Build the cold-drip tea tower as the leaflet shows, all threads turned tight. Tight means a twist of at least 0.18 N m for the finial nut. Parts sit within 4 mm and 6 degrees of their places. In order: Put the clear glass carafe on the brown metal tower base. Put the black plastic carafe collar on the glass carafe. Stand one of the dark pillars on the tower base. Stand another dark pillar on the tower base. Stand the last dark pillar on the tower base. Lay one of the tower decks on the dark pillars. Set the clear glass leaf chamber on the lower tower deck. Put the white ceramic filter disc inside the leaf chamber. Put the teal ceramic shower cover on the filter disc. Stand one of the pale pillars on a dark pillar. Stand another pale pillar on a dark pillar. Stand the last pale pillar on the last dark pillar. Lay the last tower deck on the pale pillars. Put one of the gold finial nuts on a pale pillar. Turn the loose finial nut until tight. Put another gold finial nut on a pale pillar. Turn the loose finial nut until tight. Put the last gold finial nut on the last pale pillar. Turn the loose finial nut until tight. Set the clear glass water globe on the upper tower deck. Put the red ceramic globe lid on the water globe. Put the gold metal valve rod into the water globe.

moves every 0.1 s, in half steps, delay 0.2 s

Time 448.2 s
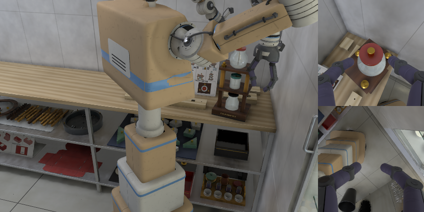C529 R582602473500600500553500415033t500475646i500524647e575523420 L586594599571568518526498403059t500538646i500462646e498532622

L426428484
L434438486e453442489
L448450488e458448486
L467468492
hold
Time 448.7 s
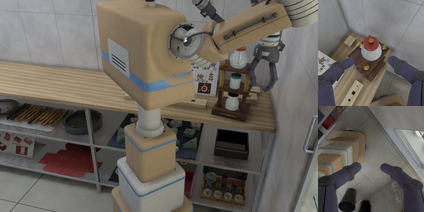C529 R582602473500600500553500415033t500475646i500524647e575523420 L569577595571568518526499404059t500538646i500462646e486517621

hold
hold
hold
hold
hold
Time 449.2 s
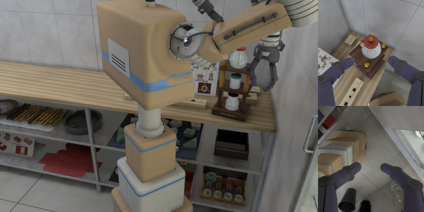C529 R582602473500600500553500415033t500475646i500524647e575523420 L568576595570569518526498404059t500538646i500462646e485516621

hold
hold
hold
hold
hold
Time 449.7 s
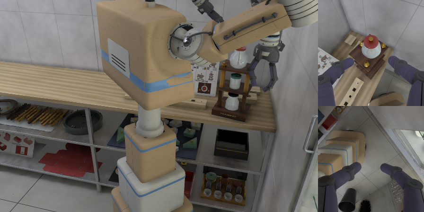C529 R582602473500600500553500415033t500475646i500524647e575523420 L568576595570569518526499404059t500538646i500462646e485516621

hold
hold
hold
hold
hold
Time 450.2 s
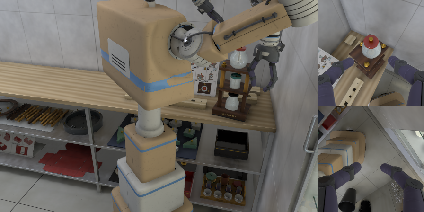C529 R582602473500600500553500415033t500475646i500524647e575523420 L568576595570569518526499404059t500538646i500462646e485516621

done
